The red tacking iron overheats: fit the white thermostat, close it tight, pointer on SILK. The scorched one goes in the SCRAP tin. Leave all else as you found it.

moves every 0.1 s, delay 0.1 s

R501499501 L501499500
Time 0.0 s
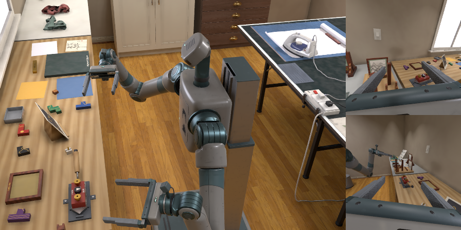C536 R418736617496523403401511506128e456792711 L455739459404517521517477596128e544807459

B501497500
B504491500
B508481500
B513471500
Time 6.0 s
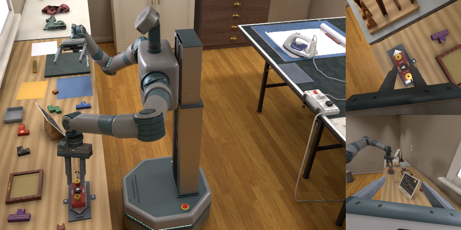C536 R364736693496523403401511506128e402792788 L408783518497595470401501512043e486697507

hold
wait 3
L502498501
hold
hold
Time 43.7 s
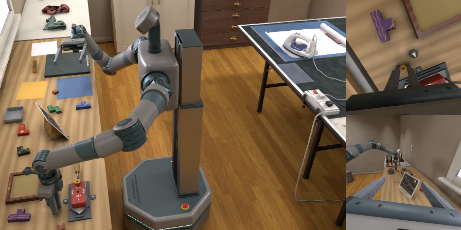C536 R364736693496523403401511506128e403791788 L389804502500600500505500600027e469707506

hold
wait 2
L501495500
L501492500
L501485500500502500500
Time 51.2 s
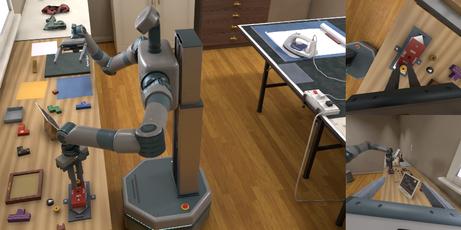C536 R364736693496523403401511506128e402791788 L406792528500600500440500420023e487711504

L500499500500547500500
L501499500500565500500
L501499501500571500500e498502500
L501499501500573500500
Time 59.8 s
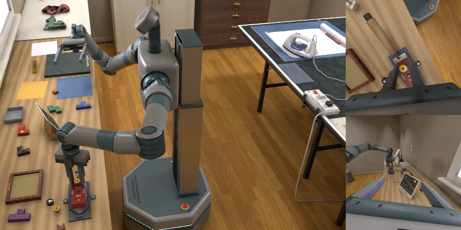C536 R364736693496523403401511506128e402791788 L406791527500600500597500475036e487713503

L501499500500573500500e498502500
L501499501500573500479
L501499501500544500500
L501499501500498500500
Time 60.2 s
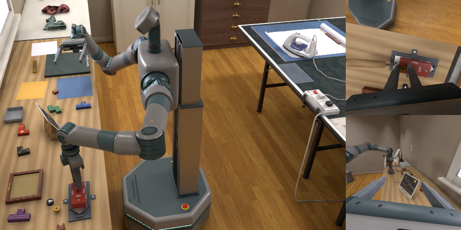C536 R364736693496523403401511506128e402792788 L406792528500600500546500411023e487713503

L501498500500458500500
L501498500500436500500e498499500
L501498500500428500500
L501498500500426500500
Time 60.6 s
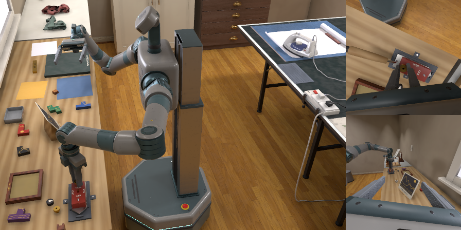C536 R364736693496523403401511506128e402791788 L406792528500600500578500438023e487713503

L501498500500427500500
L501498500500427500500e496498501
L501498500500426500500
L501498500500426500500
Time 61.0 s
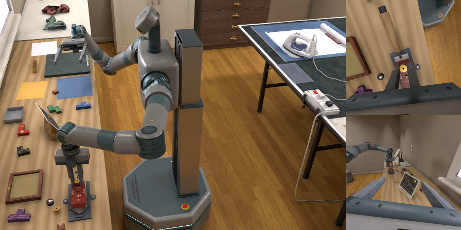C536 R364736693496523403401511506128e403791788 L406792528500600500598500518023e487713503

L501498500500426500500
L501498500500427500500e496498501
L501498500500427500500
L501498500500427500500
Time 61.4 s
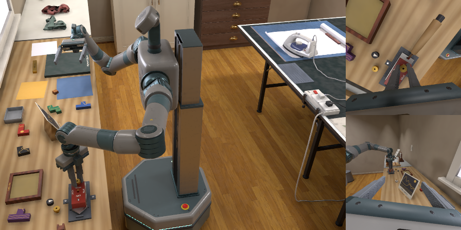C536 R364736693496523403401511506128e403791788 L406791528500600500550500586023e487712503

L501498500500426500500
L501498500500426500500e499498500
L501498500500426500500
L501499500500427500500
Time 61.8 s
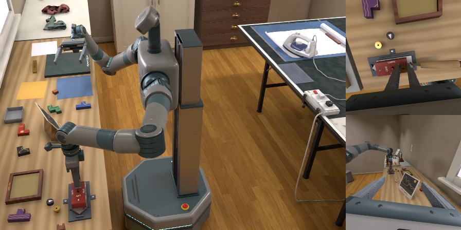C536 R364736693496523403401511506128e402791788 L406791528500600500467500595023e487711504

L501499500500427500500
L501498500500427500500e499499500
L501498500500426500500
L501498499500426500500
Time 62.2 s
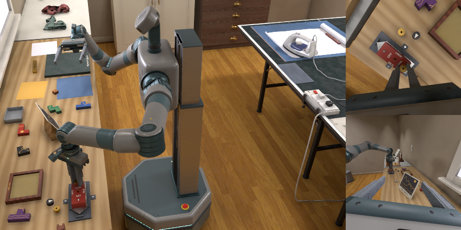C536 R364736693496523403401511506128e403791788 L406791528500600500407500538023e486711504

L501498499500427500500
L502498499500427500500e498497501
L501499499500427500500
L501499500500437500500
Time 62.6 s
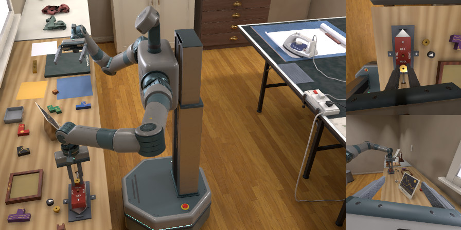C536 R364736693496523403401511506128e403791788 L406791528500600500411500455023e487710504

L501499500500459500500
hold
hold
hold
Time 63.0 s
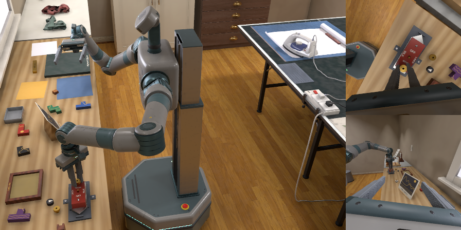C536 R364736693496523403401511506128e402791788 L406791528500600500440500420023e486709504

hold
L502498499500524500512e501504499
L502498499500548500500
L501499500500566500500
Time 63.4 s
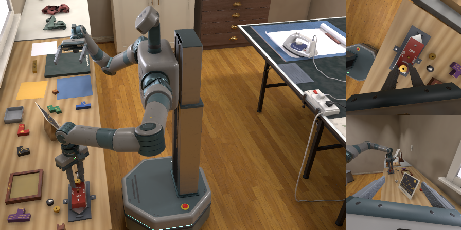C536 R364736693496523403401511506128e402792788 L406791527500600500431500428035e486710504

L501499501500572500500
L501499501500573501500
L501499501500573501500e499502500
L501499501500573500500
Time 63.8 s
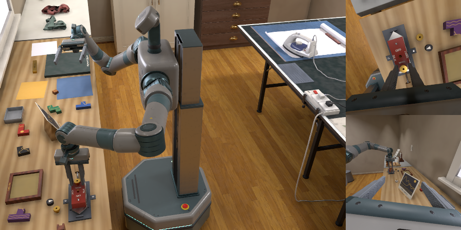C536 R364736693496523403401511506128e402792788 L406791527500600500400500502035e487710504

L501499501500573500500e497502500
L501499501500573500500
L501499501500573500500
L501499500500574500500
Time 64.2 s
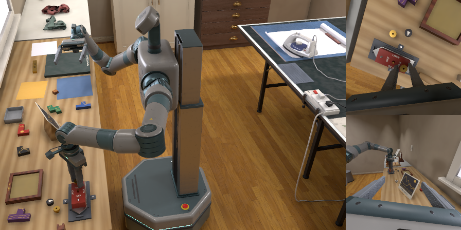C536 R364736693496523403401511506128e402792788 L406791527500600500436500576035e487711504

L501499500500574500500e497501500
L501499500500573500500
L501499501500573500500
L501499501501573500500e500503499
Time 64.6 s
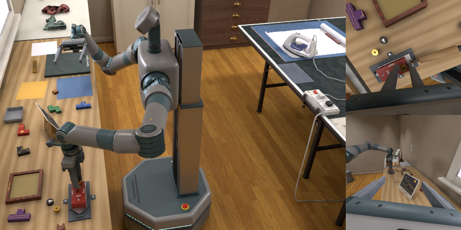C536 R364736693496523403401511506128e402791788 L406791527501600500516500599035e486711504

L500499501501574500500
L501499500500573500500
L500499500500573501500
L501499501500573500500
